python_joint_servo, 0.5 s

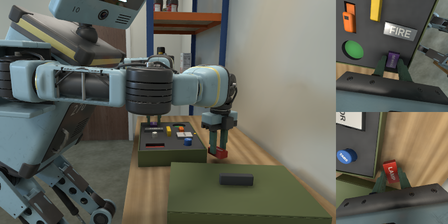R joints 119 15 -92 76 88 -87 -67, 579 -53 49, 0 0 -100, 79 62 0, 31. L joints 124 43 -94 140 90 -88 18, 331 151 72, 0 0 -100, -98 -20 0, 31. Torso joints 352. Base. Camera 499 -786 341, -11 97 -23, 99 12 1
right.servo_j([2.076, 0.254, -1.599, 1.319, 1.543, -1.525, -1.170])
right.gripper.move(0.031)
left.servo_j([2.163, 0.755, -1.635, 2.440, 1.577, -1.528, 0.316])
left.gripper.move(0.031)
torso.move(0.352)
base.move(0.000, 0.000, 0.000)

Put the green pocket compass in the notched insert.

right.servo_j([2.154, 0.312, -1.541, 1.480, 1.610, -1.618, -0.748])
right.gripper.move(0.029)
left.servo_j([2.184, 0.781, -1.606, 2.220, 1.626, -1.559, 0.070])
left.gripper.move(0.062)
